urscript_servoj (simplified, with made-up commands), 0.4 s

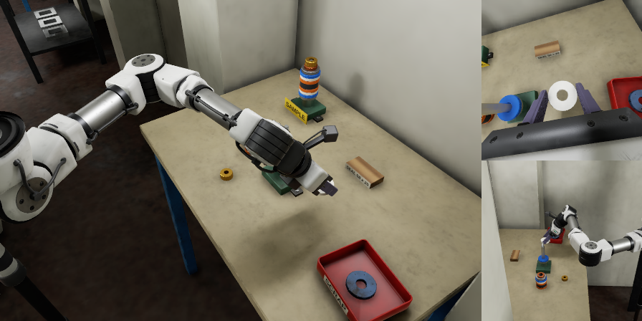R joints -28 91 87 116 -55 -87 99, 762 -233 112, 61 -7 -79, -11 -99 0, 54. Torso joints 633. Base. Camera 307 -588 716, 41 59 -69, 80 -60 -4
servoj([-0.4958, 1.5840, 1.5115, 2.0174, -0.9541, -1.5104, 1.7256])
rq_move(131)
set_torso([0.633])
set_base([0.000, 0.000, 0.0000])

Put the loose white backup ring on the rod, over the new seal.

servoj([-0.6682, 1.6537, 1.3351, 2.0519, -1.1204, -1.5399, 1.8891])
rq_move(153)
